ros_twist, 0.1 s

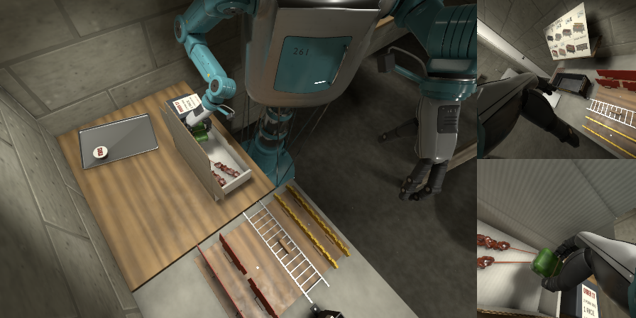R 159 -361 119, -6 4 -100, 25 -97 -5, 48, tips 15 15 124, 21 78 125, 4 78 125. L 535 25 518, 0 0 -100, -100 0 0, 96, tips 15 12 123, 21 -106 124, 4 -106 125. Base. Camera 716 -309 899, -48 10 -87, 9 99 6

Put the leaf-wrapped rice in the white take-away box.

right_twist: {linear: {x: -0.018, y: 0.050, z: 0.001}, angular: {x: 0.05, y: 0.04, z: 0.60}}
right_gripper: {position: 0.033}
right_thumb: {thumb_x: 0.000, thumb_y: 0.000, thumb_z: 0.000}
right_index: {index_x: 0.000, index_y: 0.000, index_z: 0.000}
right_middle: {middle_x: 0.000, middle_y: 0.000, middle_z: 0.000}
left_twist: {linear: {x: 0.000, y: 0.000, z: 0.000}, angular: {x: 0.00, y: 0.00, z: 0.00}}
left_gripper: {position: 0.096}
left_thumb: {thumb_x: 0.000, thumb_y: 0.000, thumb_z: 0.000}
left_index: {index_x: 0.000, index_y: 0.000, index_z: 0.000}
left_middle: {middle_x: 0.000, middle_y: 0.000, middle_z: 0.000}
cmd_vel: {linear: {x: 0.000, y: 0.000}, angular: {z: 0.00}}
